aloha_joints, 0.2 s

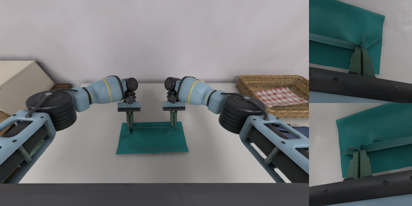R joints 99 6 -93 44 108 -110 39, 478 -102 32, -72 -2 -70, -2 100 0, 2. L joints 102 12 -101 51 117 -105 40, 473 127 31, -71 -2 -70, -3 100 0, 2. Torso joints 403. Base. Head 0 50. Camera 192 0 544, 64 0 -77, 0 -100 0
[1.781, 0.212, -1.764, 0.882, 2.038, -1.834, 0.705, 0.02, 1.720, 0.112, -1.618, 0.760, 1.892, -1.927, 0.673, 0.02, 0.403, 0.000, 0.000, 0.000, -0.002, 0.872]

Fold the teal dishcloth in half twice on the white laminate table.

[1.770, 0.182, -1.767, 0.815, 2.027, -1.845, 0.670, 0.00, 1.715, 0.073, -1.625, 0.676, 1.876, -1.935, 0.626, 0.00, 0.403, 0.000, 0.000, 0.000, -0.002, 0.872]
